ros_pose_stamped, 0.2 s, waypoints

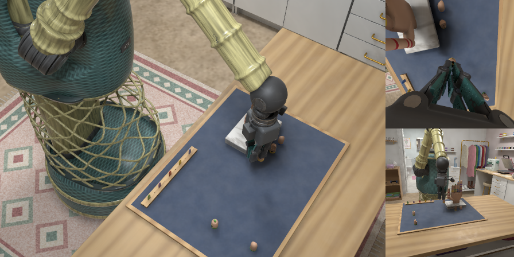R 757 -243 126, 0 -2 -100, 78 -63 1, 5. Camera 912 -982 1168, -26 56 -79, 90 43 1
pose: {position: {x: 0.7572, y: -0.2428, z: 0.1260}, orientation: {x: 0.902, y: 0.432, z: -0.005, w: 0.008}}
gripper: {position: 0.0054}

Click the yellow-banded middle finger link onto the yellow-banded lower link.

pose: {position: {x: 0.7508, y: -0.2242, z: 0.1579}, orientation: {x: 0.806, y: 0.591, z: -0.008, w: 0.009}}
gripper: {position: 0.0000}
